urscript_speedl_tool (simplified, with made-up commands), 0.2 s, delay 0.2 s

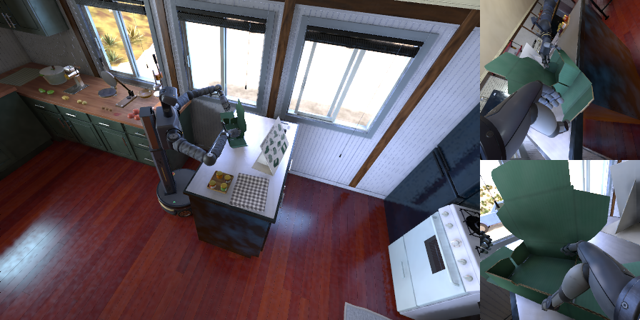R -10 1252 1523, -14 64 75, 95 -13 29, 96, tips 16 -15 121, 21 108 123, 5 109 124, -7 110 118, -29 102 103. L -86 1247 1860, 38 92 -12, -19 20 96, 37, tips 15 -21 124, 21 -73 125, 4 -73 126, -12 -74 122, -27 -76 109. Base. Camera 1327, 3 73 68, 100 -4 0

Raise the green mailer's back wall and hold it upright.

right: speedl(in_tool([0.000, 0.000, 0.000, 0.00, 0.00, 0.00]), a=5)
right: rq_move(0)
right: set_thumb([0.000, 0.000, 0.000])
right: set_index([0.000, 0.000, 0.000])
right: set_middle([0.000, 0.000, 0.000])
right: set_ring([0.000, 0.000, 0.000])
right: set_little([0.000, 0.000, 0.000])
left: speedl(in_tool([-0.003, 0.002, 0.007, 0.00, 0.00, 0.00]), a=5)
left: rq_move(155)
left: set_thumb([0.000, 0.000, 0.000])
left: set_index([0.000, 0.000, 0.000])
left: set_middle([0.000, 0.000, 0.000])
left: set_ring([0.000, 0.000, 0.000])
left: set_little([0.000, 0.000, 0.000])
set_base([0.000, 0.000, 0.00])
